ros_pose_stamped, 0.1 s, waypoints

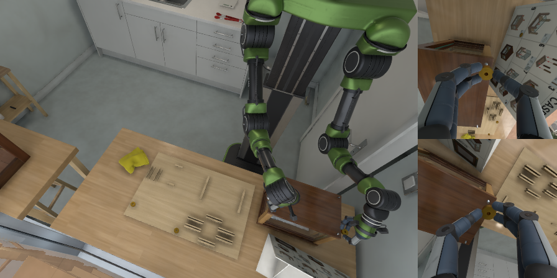R 605 100 1116, 0 0 -100, 54 -84 0, 17, tips 0 -17 145, 12 17 146, -12 17 146. L 604 391 1106, 0 0 -100, 100 6 0, 17, tips 0 17 145, 12 -17 146, -12 -16 146. Base. Camera 983 -137 2038, -53 -14 -83, -34 94 6
right_pose: {position: {x: 0.6048, y: 0.0998, z: 1.1157}, orientation: {x: 0.959, y: 0.284, z: -0.003, w: 0.001}}
right_gripper: {position: 0.0167}
right_thumb: {thumb_x: 0.0000, thumb_y: -0.0170, thumb_z: 0.1448}
right_index: {index_x: 0.0115, index_y: 0.0165, index_z: 0.1465}
right_middle: {middle_x: -0.0115, middle_y: 0.0172, middle_z: 0.1462}
left_pose: {position: {x: 0.6039, y: 0.3915, z: 1.1063}, orientation: {x: 0.687, y: 0.727, z: -0.001, w: 0.003}}
left_gripper: {position: 0.0168}
left_thumb: {thumb_x: 0.0000, thumb_y: 0.0171, thumb_z: 0.1452}
left_index: {index_x: 0.0115, index_y: -0.0172, index_z: 0.1461}
left_middle: {middle_x: -0.0115, middle_y: -0.0162, middle_z: 0.1458}
base: {forward: 0.0000, left: 0.0000, turn_left: 0.000}

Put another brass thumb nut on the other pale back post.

right_pose: {position: {x: 0.6060, y: 0.1009, z: 1.1060}, orientation: {x: 0.959, y: 0.284, z: -0.001, w: -0.001}}
right_gripper: {position: 0.0022}
right_thumb: {thumb_x: 0.0000, thumb_y: -0.0099, thumb_z: 0.1428}
right_index: {index_x: 0.0115, index_y: 0.0076, index_z: 0.1435}
right_middle: {middle_x: -0.0115, middle_y: 0.0110, middle_z: 0.1442}
left_pose: {position: {x: 0.6042, y: 0.3917, z: 1.1065}, orientation: {x: 0.687, y: 0.727, z: 0.000, w: -0.002}}
left_gripper: {position: 0.0013}
left_thumb: {thumb_x: 0.0000, thumb_y: 0.0091, thumb_z: 0.1422}
left_index: {index_x: 0.0115, index_y: -0.0111, index_z: 0.1440}
left_middle: {middle_x: -0.0115, middle_y: -0.0081, middle_z: 0.1428}
base: {forward: 0.0001, left: 0.0001, turn_left: 0.000}
